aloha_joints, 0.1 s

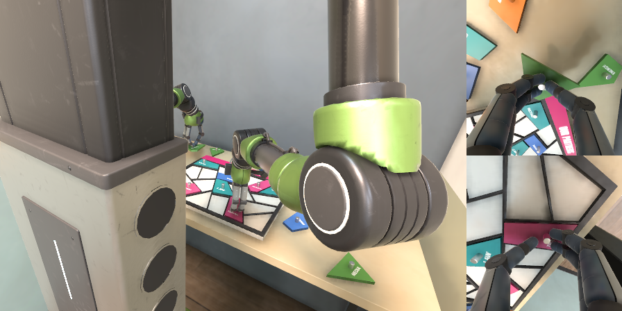R joints -43 -31 115 -5 -45 -168, 260 -59 848, -4 2 -100, -83 -56 2, 18, tips 0 -19 145, 12 17 146, -12 17 146. L joints 16 4 90 27 -64 136, 538 307 878, 0 0 -100, 92 -38 0, 1, tips 0 9 146, 12 -7 146, -12 -10 147. Torso joints 744. Base. Camera -284 -296 1267, 83 40 -40, 46 -88 8
[0.282, 0.068, 1.577, 0.467, -1.108, 2.370, 0.01, 0.000, 0.009, 0.146, 0.012, -0.007, 0.146, -0.012, -0.010, 0.147, -0.744, -0.545, 2.013, -0.095, -0.794, -2.934, 0.14, 0.000, -0.019, 0.145, 0.012, 0.017, 0.146, -0.012, 0.017, 0.146, 0.744, 0.000, 0.000, 0.000]

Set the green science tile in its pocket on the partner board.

[0.301, -0.052, 1.716, 0.615, -1.317, 2.062, 0.00, 0.000, 0.007, 0.145, 0.012, -0.005, 0.146, -0.012, -0.006, 0.146, -0.722, -0.555, 2.079, -0.139, -0.857, -2.861, 0.18, 0.000, -0.020, 0.145, 0.012, 0.019, 0.146, -0.012, 0.020, 0.147, 0.744, 0.000, 0.000, 0.000]
